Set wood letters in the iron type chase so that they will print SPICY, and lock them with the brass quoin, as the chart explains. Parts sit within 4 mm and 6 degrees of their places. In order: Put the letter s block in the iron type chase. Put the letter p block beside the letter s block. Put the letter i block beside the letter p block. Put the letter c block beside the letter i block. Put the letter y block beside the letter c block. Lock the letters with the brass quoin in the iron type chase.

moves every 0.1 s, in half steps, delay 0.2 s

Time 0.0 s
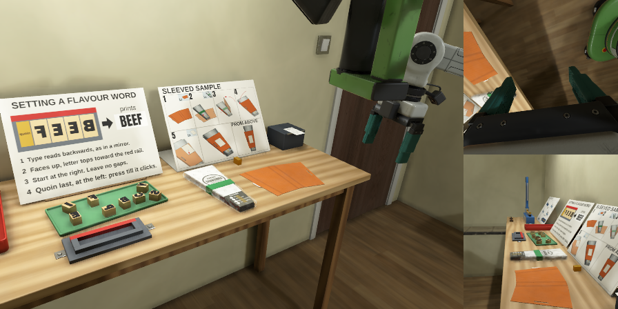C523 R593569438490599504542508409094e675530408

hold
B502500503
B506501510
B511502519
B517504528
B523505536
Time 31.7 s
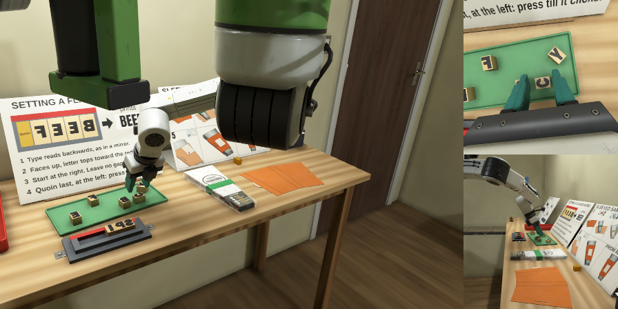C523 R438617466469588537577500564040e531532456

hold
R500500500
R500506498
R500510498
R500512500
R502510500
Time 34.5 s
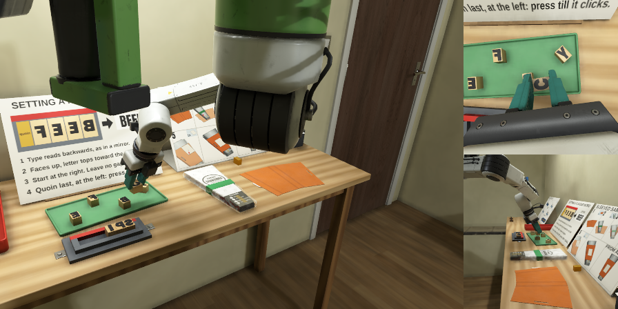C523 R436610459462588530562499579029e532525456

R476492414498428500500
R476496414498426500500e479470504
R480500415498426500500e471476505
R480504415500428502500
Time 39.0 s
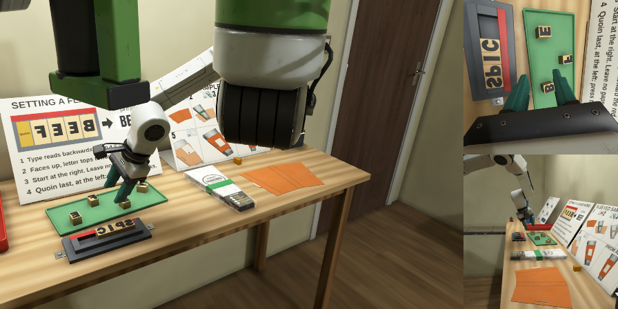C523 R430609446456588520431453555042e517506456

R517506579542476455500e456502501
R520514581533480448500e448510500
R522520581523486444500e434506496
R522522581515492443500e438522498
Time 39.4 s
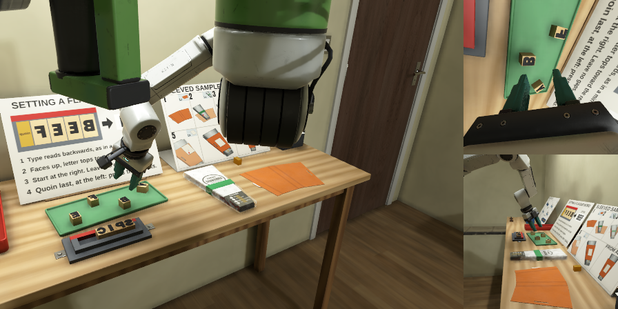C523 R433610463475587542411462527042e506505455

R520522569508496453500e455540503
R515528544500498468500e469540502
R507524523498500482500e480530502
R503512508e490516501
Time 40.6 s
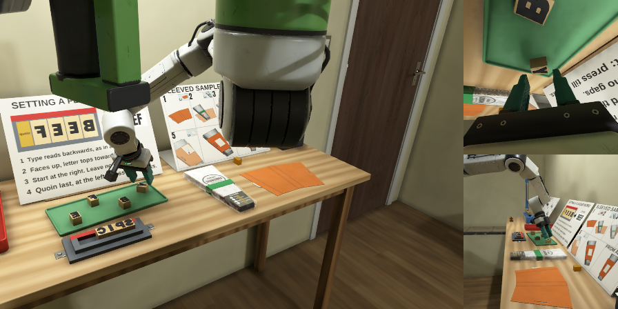C523 R438621480510586549402500520042e494516456

hold
R500500500
hold
R500498500500500500478
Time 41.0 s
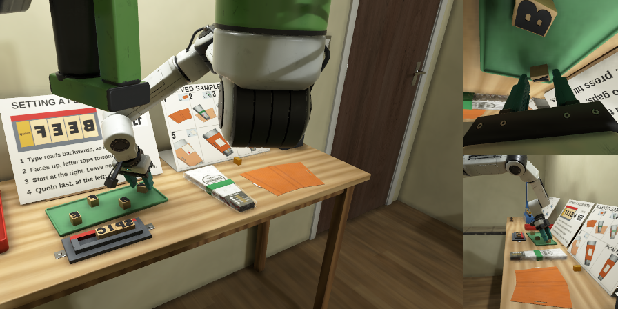C523 R438623480510586549402500520042e493517456

hold
hold
R500500500
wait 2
R500496500
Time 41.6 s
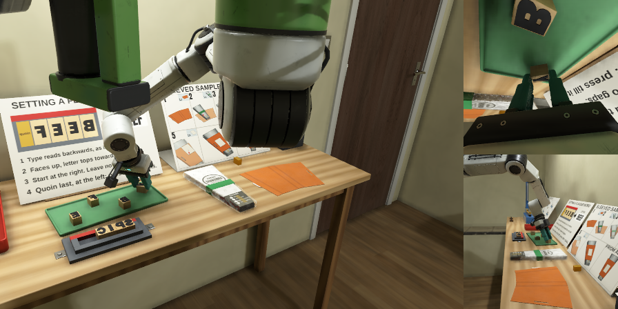C523 R438623480510586549402500520029e493517456

R500480500
R500458496
R496442481500506500500
R491438461500514500500
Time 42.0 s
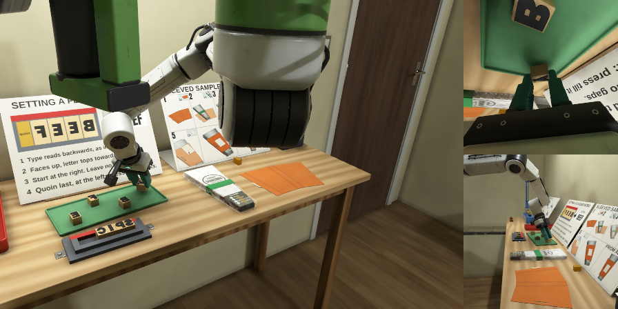C523 R438619480510586549402500520029e494514455

R484452430498526500500
R478470401498534500500
R474484386500538500500
R474490384500540500500
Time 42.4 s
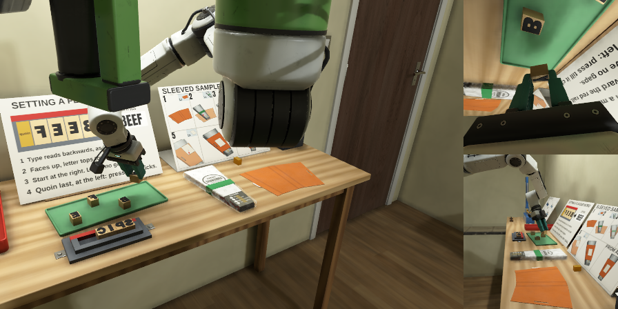C523 R435609466518587546407500536029e489508453

R476494384500540498500
R474498384500538498500
R474508382500538500500
R476516386498538500500
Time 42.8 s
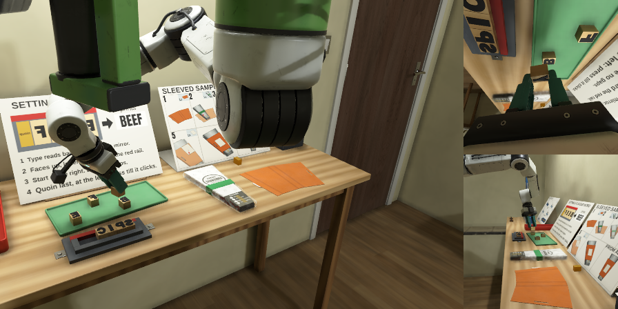C523 R429608441530587540421500561029e473511448

R475522392498536500500
R478526403500534500500
R485534438500522500500
R495538473
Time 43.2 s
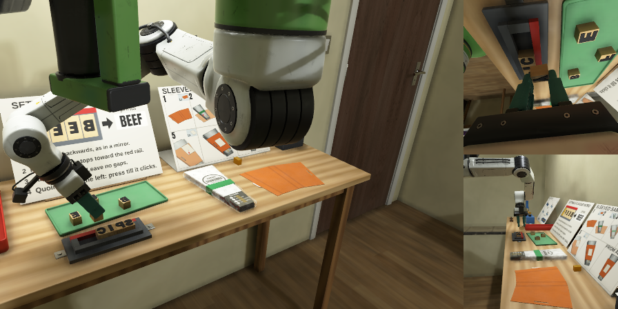C523 R424612418540587530440500580029e459520442

R499526494
hold
hold
hold
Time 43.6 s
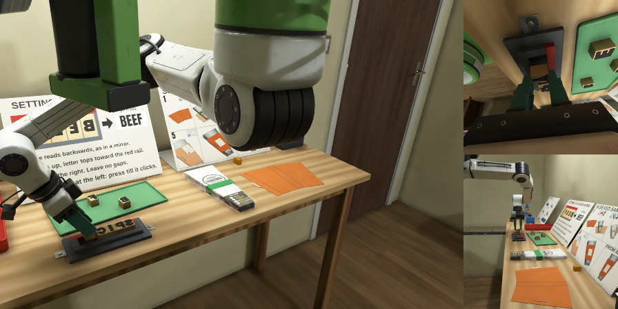C523 R423617415541587528443500582029e457525440

R502502502
R504506502
R504508502
R504510502
R504510502
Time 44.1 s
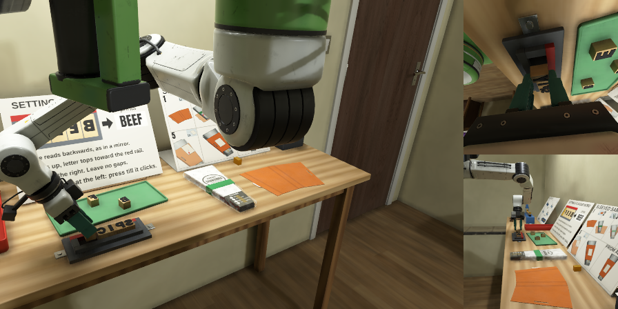C523 R424618415541587528443500582029e457525440

R504510502
R502510502
R504510502
R504508502
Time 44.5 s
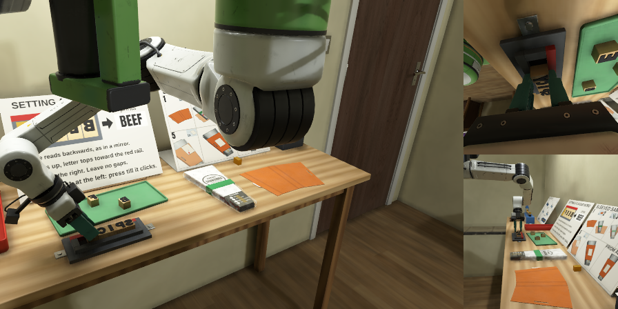C523 R424621416541587528443500582029e457527440

R504506502
R504504502
R506504503
hold
hold
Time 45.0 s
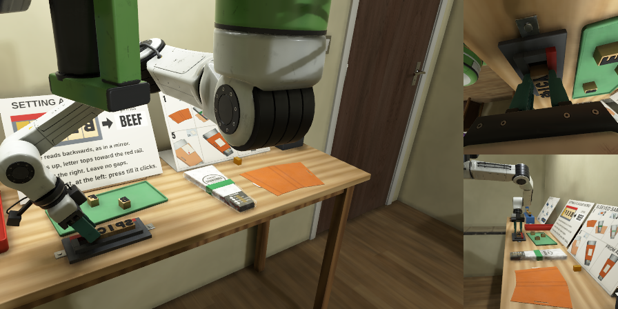C523 R425622416541587528443500582029e457527441

R500500500
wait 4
R500500500
hold
hold
hold
R500500500500500500513
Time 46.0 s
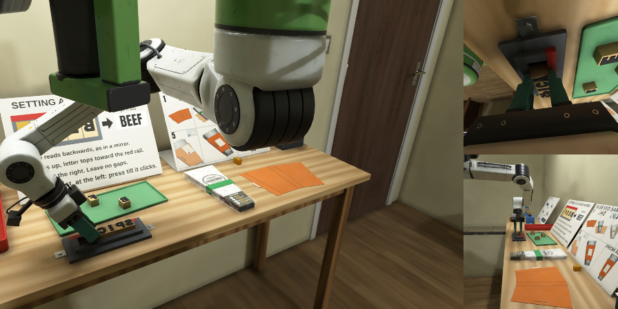C523 R425622416541587528443500582029e457527440

hold
hold
hold
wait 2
R502492500
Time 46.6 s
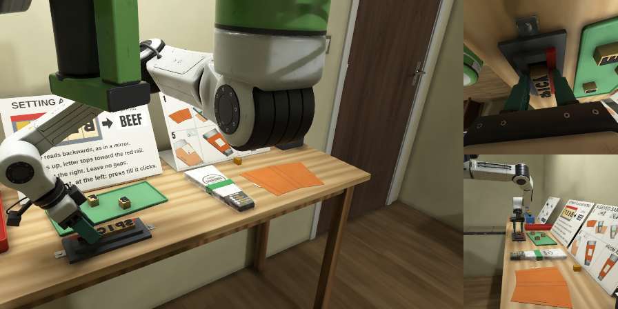C523 R425622416541587528443500582042e457527440

R504474500
R511458511504506502500
R528452538509520507500
R545458564515534510500
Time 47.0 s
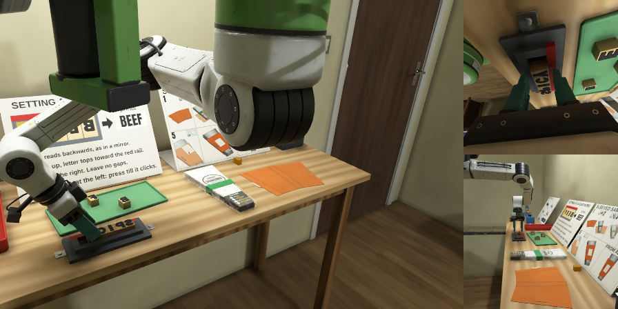C523 R426617417541587529444499583042e459524442

R558470584520544515500
R565480593524550515500
R569484597526552515500
R567486597528554518500
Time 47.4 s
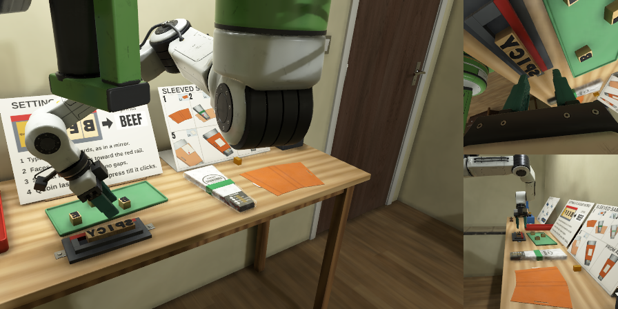C523 R437610433541587529472482594042e474515449

R567486597528556518500
R567486595528558518500
R565488595530558520500
R563490592532558520500
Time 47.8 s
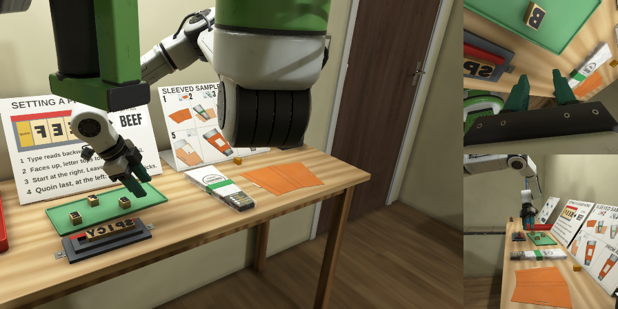C523 R451607454542586529515462591042e492509454

R562492590530558520500
R560494588530558520500
R560494586530560520500
R560496584530560520500
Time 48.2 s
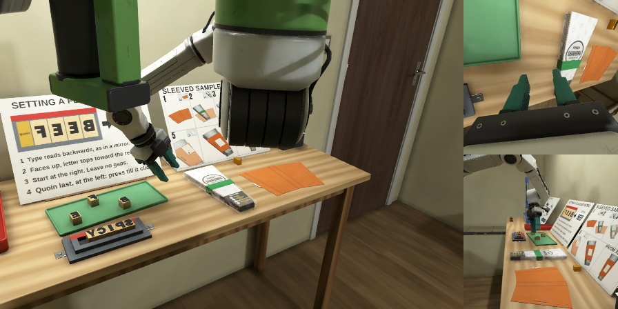C523 R464606473542586530557450565042e506506456

R560498584530558520500
R560500586532558520500
R560502588532558520500
R560506588530558520500
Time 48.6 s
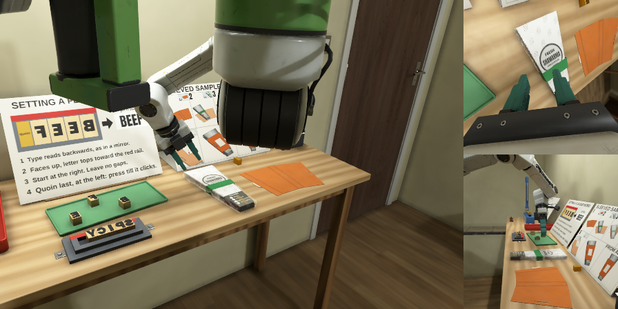C523 R477605491542585531584450522042e517507456

R564510590530558520500
R565512595532556520500
R565514595532554520500
R565516595530554520500
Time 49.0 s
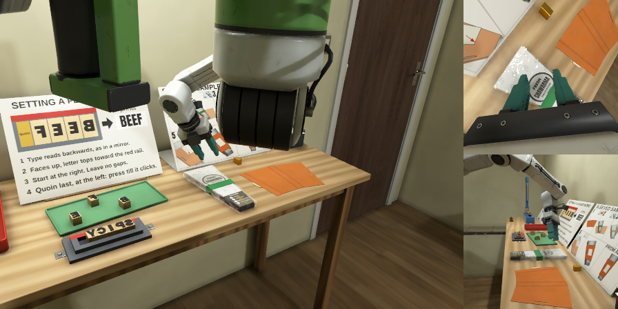C523 R491607511543585531589464474042e524512456

R565516597528552520500
R565516595528548520500
R563518592526546517500
R555520579522538515500
